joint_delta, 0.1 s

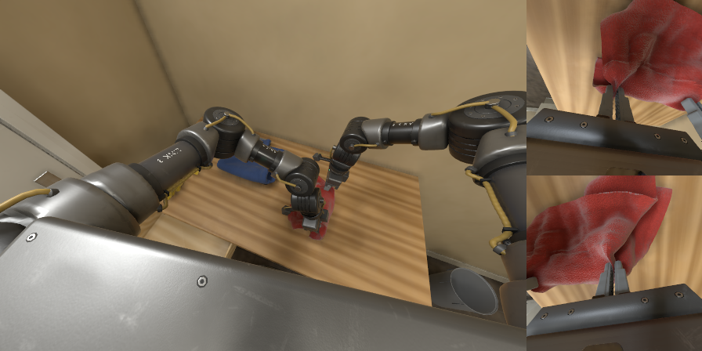R joints 90 14 -127 84 -53 6 80, 541 -172 896, -3 1 -100, 98 -17 -3, 5. L joints 75 -7 -110 96 -50 -25 86, 376 -140 895, 8 -39 -92, 98 -12 13, 7. Torso joints 851. Base. Head 12 56. Camera 120 14 1535, 55 12 -83, 21 -98 0

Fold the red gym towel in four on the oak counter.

R476518515491493481473495 L488480482465523503488501 T499 B500500500 E500499
